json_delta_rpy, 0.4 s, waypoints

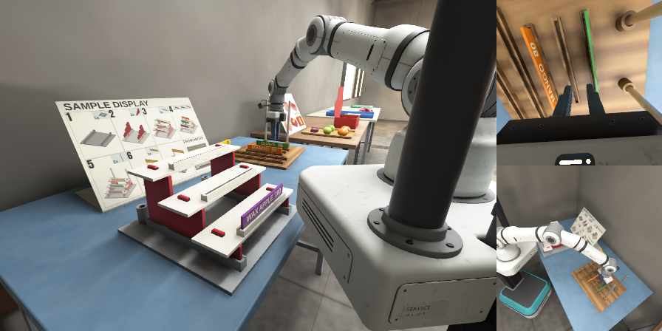R 768 129 882, -1 0 -100, 79 -62 -1, 24. Base. Camera -280 360 1100, 94 -9 -32, -9 -100 1

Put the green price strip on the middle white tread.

{"arm": {"position": {"x": 34.4, "y": -8.0, "z": -4.2}, "rotation": {"roll": 0.0, "pitch": -0.7, "yaw": 6.6}}}
